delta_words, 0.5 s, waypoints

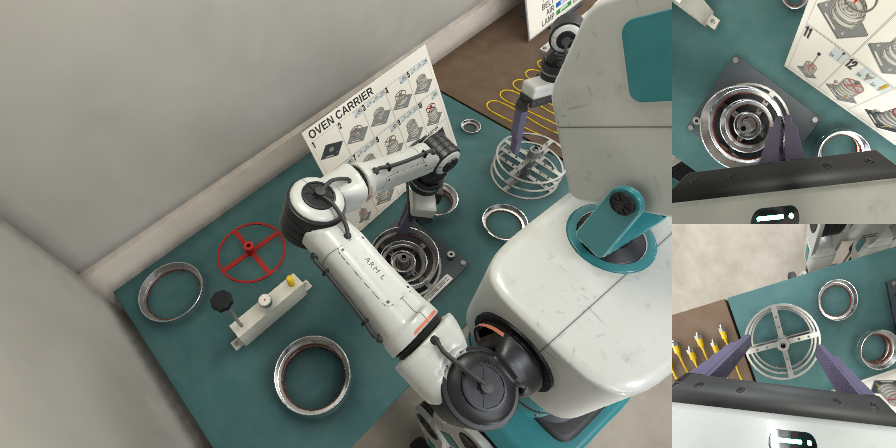R 439 767 727, 6 98 -19, -96 0 -29, 121. L 91 829 531, -20 98 1, 5 0 100, 5. Base. Camera 895, -7 83 55, 100 8 0

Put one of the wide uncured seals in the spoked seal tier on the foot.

R down 29 close 40 L down 13 tipaway 0 close 4 B500500500
